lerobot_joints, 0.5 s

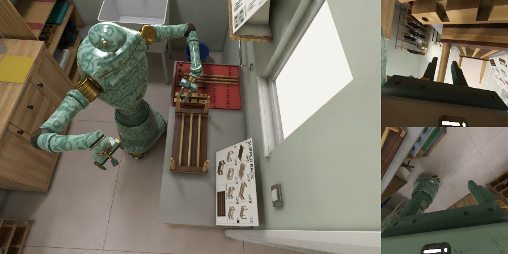R joints 139 76 -108 106 159 -139 84, 404 -424 310, 0 0 -100, 0 -100 0, 110. L joints 59 67 -74 117 140 -42 115, 408 133 112, 7 -90 -43, 100 7 2, 34. Torso joints 302. Base. Camera 849 -488 1297, -21 37 -90, 83 56 3
{"right_j1.pos": 139.3, "right_j2.pos": 76.3, "right_j3.pos": -107.8, "right_j4.pos": 106.0, "right_j5.pos": 158.7, "right_j6.pos": -138.9, "right_j7.pos": 83.9, "right_grip.pos": 100, "left_j1.pos": 58.7, "left_j2.pos": 66.8, "left_j3.pos": -74.2, "left_j4.pos": 116.7, "left_j5.pos": 140.2, "left_j6.pos": -41.6, "left_j7.pos": 115.2, "left_grip.pos": 31, "t1.pos": 302.4, "forward.pos": 0.0, "left.pos": 0.0, "turn_left.pos": 0.0}

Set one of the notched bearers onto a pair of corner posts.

{"right_j1.pos": 139.3, "right_j2.pos": 76.3, "right_j3.pos": -107.8, "right_j4.pos": 106.0, "right_j5.pos": 158.7, "right_j6.pos": -138.9, "right_j7.pos": 83.9, "right_grip.pos": 100, "left_j1.pos": 80.8, "left_j2.pos": 59.2, "left_j3.pos": -81.8, "left_j4.pos": 111.7, "left_j5.pos": 134.3, "left_j6.pos": -74.9, "left_j7.pos": 138.7, "left_grip.pos": 31, "t1.pos": 302.5, "forward.pos": -0.1, "left.pos": 0.1, "turn_left.pos": 0.0}
